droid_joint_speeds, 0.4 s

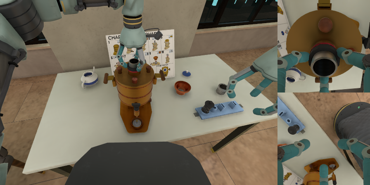R joints 128 66 -94 129 -106 131 75, 316 -308 309, 0 0 -100, -55 84 0, 59, tips 0 -37 147, 33 19 146, -33 19 146. L joints 115 8 -105 73 -97 106 -119, 538 10 270, 0 1 -100, -83 -56 0, 51, tips 0 34 146, 23 -24 146, -29 -15 146. Torso joints 257. Base. Camera 105 -2 571, 67 -1 -74, -2 -100 0

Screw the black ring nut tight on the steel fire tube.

[-0.23, 0.00, -0.13, -0.15, -0.19, -0.21, -0.13, 0.77, 0.000, 0.027, 0.000, -0.020, -0.010, 0.000, 0.020, -0.010, 0.000, 0.03, -0.01, 0.00, -0.03, 0.01, 0.03, -0.04, 0.59, 0.000, 0.048, 0.013, 0.043, -0.064, 0.023, -0.079, -0.015, 0.026, 0.000, 0.000, 0.000, 0.000]
